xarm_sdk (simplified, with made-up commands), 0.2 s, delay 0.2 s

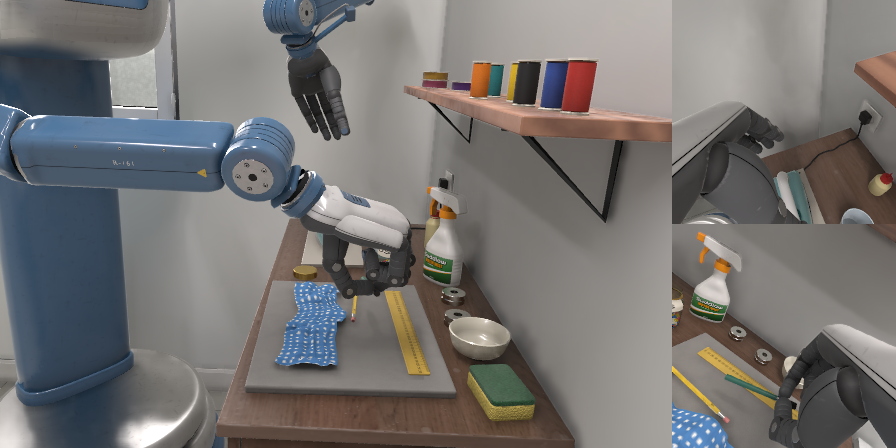R 783 76 84, 5 24 -97, 63 75 22, 0, tips 24 54 155, 27 75 157, 9 63 94, -14 59 84, -30 58 76. L 427 411 273, 38 17 -91, 65 -75 13, 136, tips 21 15 175, 30 -148 177, 6 -149 178, -18 -150 173, -40 -147 146. Camera 1187 -513 401, -61 74 -28, 76 65 4
right.set_servo_cartesian([782.6, 75.9, 83.6, 167.4, -6.2, 141.4])
right.set_gripper_position(0)
right.move_thumb(24.2, 54.2, 154.6)
right.move_index(26.6, 75.4, 156.7)
right.move_middle(9.2, 62.9, 94.0)
right.move_ring(-14.2, 59.4, 83.8)
right.move_little(-30.4, 58.0, 75.8)
left.set_servo_cartesian([427.0, 411.3, 272.7, 171.6, -23.2, 44.1])
left.set_gripper_position(850)
left.move_thumb(21.4, 15.5, 175.3)
left.move_index(29.9, -148.5, 177.0)
left.move_middle(5.7, -149.0, 177.9)
left.move_ring(-17.8, -149.9, 172.6)
left.move_little(-39.9, -147.1, 145.8)

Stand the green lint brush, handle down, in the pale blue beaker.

right.set_servo_cartesian([738.0, 144.5, 114.5, 159.0, 4.1, 153.7])
right.move_thumb(25.2, 60.2, 151.4)
right.move_index(27.4, 70.3, 153.6)
right.move_middle(9.3, 64.2, 89.3)
right.move_ring(-14.1, 60.6, 79.5)
right.move_little(-30.6, 59.0, 72.6)
left.set_servo_cartesian([427.3, 411.2, 272.6, 171.6, -23.3, 44.1])
